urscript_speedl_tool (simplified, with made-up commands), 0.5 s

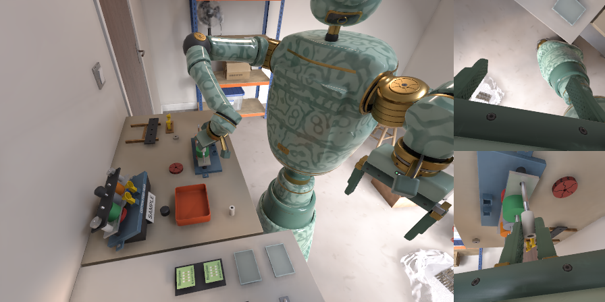R -77 497 638, -39 81 43, -75 0 -66, 17. L 303 352 258, 0 100 0, -54 0 84, 110. Base. Camera 1528, 1 63 77, 100 -2 0

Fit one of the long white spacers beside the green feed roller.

right: speedl(in_tool([0.052, -0.002, 0.072, 0.00, 0.00, 0.00]), a=5)
right: rq_move(232)
left: speedl(in_tool([0.000, 0.000, 0.000, 0.00, 0.00, 0.00]), a=5)
left: rq_move(0)
set_base([0.000, 0.000, 0.000])
